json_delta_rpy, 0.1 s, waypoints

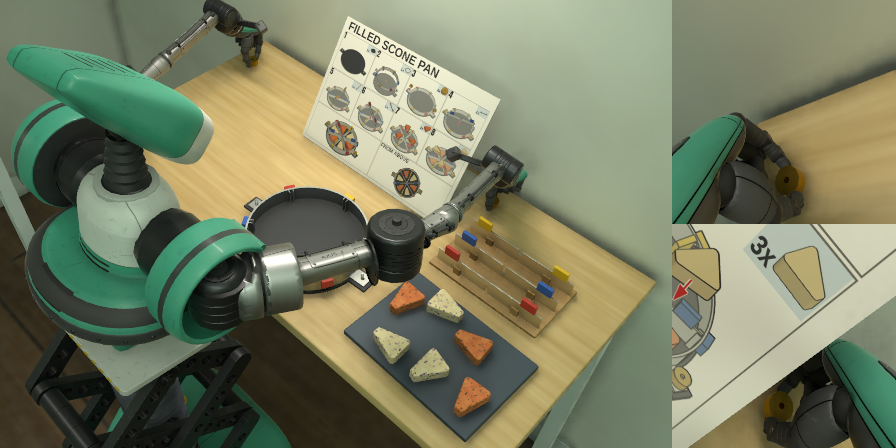R 739 -278 879, -1 -1 -100, 94 35 -1, 13, tips 15 26 124, 15 65 125, 7 44 64, -10 41 57, -22 41 52. L 698 487 879, -1 0 -100, -94 -35 1, 13, tips 15 -28 124, 16 -67 125, 7 -44 65, -10 -41 58, -21 -41 52. Base. Camera -281 -791 2002, 48 47 -75, 71 -71 1

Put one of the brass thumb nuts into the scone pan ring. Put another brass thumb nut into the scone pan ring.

{"right": {"position": {"x": -1.4, "y": -2.5, "z": 14.6}, "rotation": {"roll": -0.6, "pitch": -0.3, "yaw": -0.1}, "grip": 0.00, "thumb": {"thumb_x": 1.0, "thumb_y": 13.0, "thumb_z": -3.8}, "index": {"index_x": 2.2, "index_y": -12.4, "index_z": -3.2}, "middle": {"middle_x": -0.1, "middle_y": 0.0, "middle_z": -0.8}, "ring": {"ring_x": -0.5, "ring_y": 0.5, "ring_z": -0.4}, "little": {"little_x": 0.2, "little_y": 0.2, "little_z": -0.6}}, "left": {"position": {"x": -2.1, "y": -1.9, "z": 14.1}, "rotation": {"roll": -0.2, "pitch": 0.0, "yaw": -0.4}, "grip": 0.00, "thumb": {"thumb_x": 1.0, "thumb_y": -11.6, "thumb_z": -2.9}, "index": {"index_x": 1.1, "index_y": 11.8, "index_z": -3.0}, "middle": {"middle_x": 0.0, "middle_y": 0.0, "middle_z": -1.7}, "ring": {"ring_x": -0.1, "ring_y": 0.3, "ring_z": 0.3}, "little": {"little_x": 0.2, "little_y": -0.3, "little_z": -0.6}}, "base": {"forward": -0.3, "left": -0.1, "turn_left": 0.0}}
